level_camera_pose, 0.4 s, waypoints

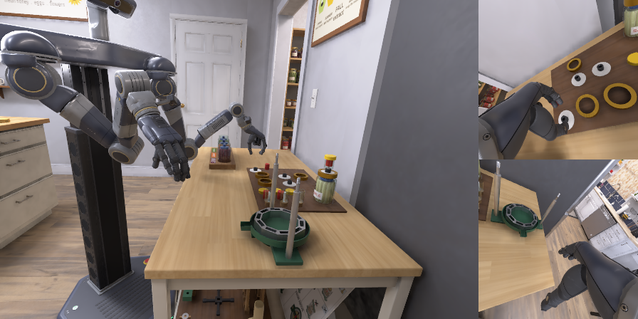R -170 197 552, 0 100 0, 82 0 -57, 96, tips 15 -12 123, 21 106 124, 4 106 125, -13 107 122, -28 104 102. L 100 279 1105, -1 100 0, -95 -1 -30, 38, tips 15 -20 124, 24 -73 126, 7 -74 126, -10 -40 66, -21 -39 59. Base. Camera 406, 1 28 96, 100 -5 0
R457549388500600500582500443096t500500500i500500500m500500500r500500500l500500500 L525570526499600500405499470038t500500500i500500500m500500500r500500500l500500500 B500500500

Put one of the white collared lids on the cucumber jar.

L553580504500600500400500495038l501500500
